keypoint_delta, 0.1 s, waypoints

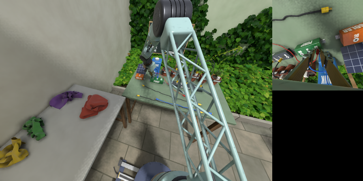R 206 688 909, 35 88 32, -67 0 74, 26. Base. Camera 781, 0 73 69, 100 0 0

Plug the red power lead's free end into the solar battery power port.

R503433468492507489480516476 B500500500
